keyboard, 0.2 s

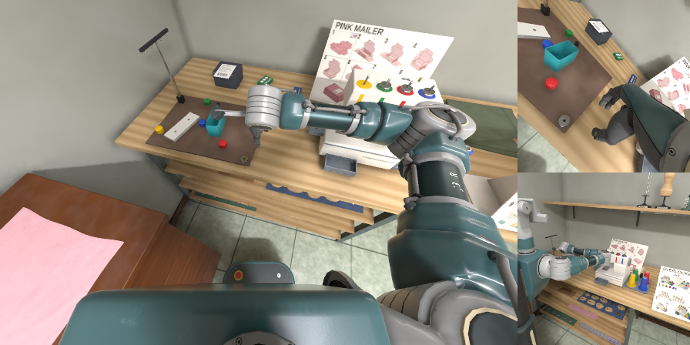R -4 424 392, 0 100 1, 2 -1 100, 47, tips 15 16 125, 24 77 126, 6 78 126, -10 40 66, -21 39 59. Base. Head 0 59. Camera 543, 0 86 52, 100 0 0

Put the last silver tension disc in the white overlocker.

> a23 f25 s6
